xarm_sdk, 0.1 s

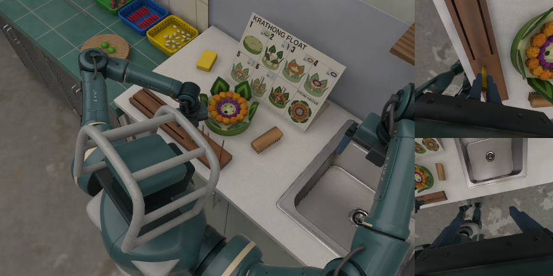R 371 -305 1456, 0 0 -100, 0 -100 0, 110. L 388 224 1021, 0 0 -100, 85 -53 1, 11. Base. Camera -86 -271 2109, 38 34 -86, 66 -75 0
right.set_servo_cartesian([371.4, -305.1, 1455.9, -180.0, 0.0, 0.0])
right.set_gripper_position(850)
left.set_servo_cartesian([387.9, 224.0, 1021.0, 179.7, 0.1, 58.1])
left.set_gripper_position(84)
base.move(0.0, 0.0, 0.0)

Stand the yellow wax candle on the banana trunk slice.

right.set_servo_cartesian([371.3, -305.2, 1455.9, -180.0, 0.0, 0.0])
left.set_servo_cartesian([392.4, 229.7, 1055.0, 179.8, 0.1, 58.1])
left.set_gripper_position(0)
base.move(0.0, 0.1, 0.0)
